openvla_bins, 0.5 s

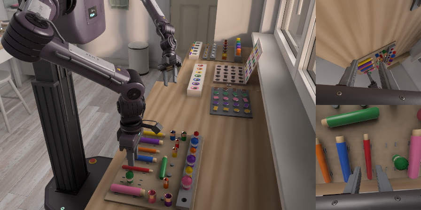R -83 182 965, -1 87 50, -22 48 -85, 28. L 58 -108 1344, 3 93 -37, 79 -25 -56, 40. Base. Camera 692, 0 -87 -50

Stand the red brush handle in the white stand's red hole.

128 128 128 128 128 128 65 113 133 104 83 226 70 94 128 128 128
